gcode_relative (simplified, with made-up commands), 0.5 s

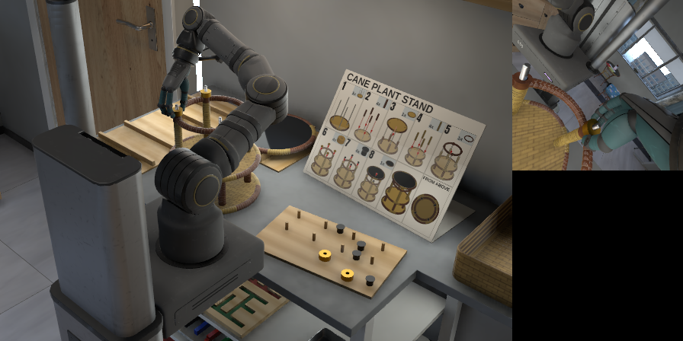R 292 295 246, 0 1 -100, -100 -7 0, 26, tips 13 20 105, 18 58 105, 4 58 106. Base. Camera -671 -830 1005, 63 56 -53, 67 -74 1

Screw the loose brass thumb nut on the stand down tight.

G91 G1 X-0.7 Y-0.3 Z-0.4 A0.0 B0.0 C0.0 S6.4
M100 (thumb) 0.9 10.9 -2.8
M100 (index) -0.6 -10.0 -1.7
M100 (middle) 0.0 -6.4 -1.4
